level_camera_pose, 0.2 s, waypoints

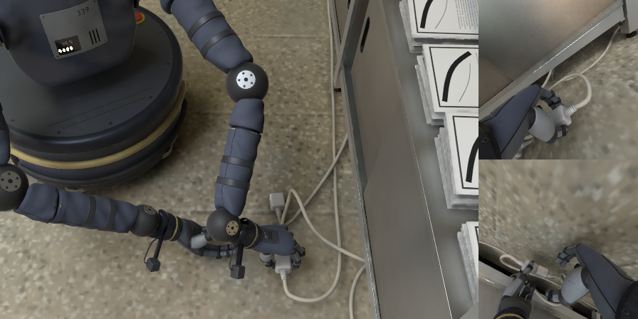R -1 1196 595, 100 -7 2, 6 100 2, 56, tips 15 11 124, 24 82 125, 6 83 125, -10 40 66, -21 39 60. L 125 1214 549, 20 98 -3, -98 20 -8, 32, tips 14 -22 124, 24 -68 125, 6 -70 125, -10 -40 62, -21 -39 56. Camera 1273, 1 82 57, 100 -2 0
R500799399600493502506600502056t500500500i500500500m500500500r500500500l500500500 L531803387520598497402520492032t500500500i500500500m500500500r500500500l500500500

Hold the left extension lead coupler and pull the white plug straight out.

R502799399600494502506600503057m500499500 L522800387520598499402519490017t505462486i497520493m499520492r500500497l501499499
